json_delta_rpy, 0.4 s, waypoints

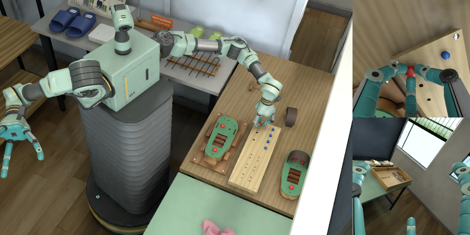R 207 -621 1342, 77 -63 -7, -64 -77 -1, 142, tips 0 -82 147, 71 41 147, -71 41 147. L 521 409 863, 0 0 -100, 94 33 0, 15, tips 0 15 146, 14 -8 146, -13 -8 146. Base. Camera 964 -829 2268, -41 52 -75, 76 65 4

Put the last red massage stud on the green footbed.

{"right": {"position": {"x": -0.3, "y": -0.1, "z": 0.0}, "rotation": {"roll": 0.0, "pitch": -0.1, "yaw": 0.0}}, "left": {"position": {"x": -8.7, "y": -12.5, "z": 30.9}, "rotation": {"roll": 3.0, "pitch": -7.3, "yaw": -0.2}, "grip": 0.01, "thumb": {"thumb_x": 0.0, "thumb_y": -6.0, "thumb_z": -2.5}, "index": {"index_x": -7.4, "index_y": 4.1, "index_z": -3.5}, "middle": {"middle_x": 6.6, "middle_y": 4.0, "middle_z": -3.3}}}
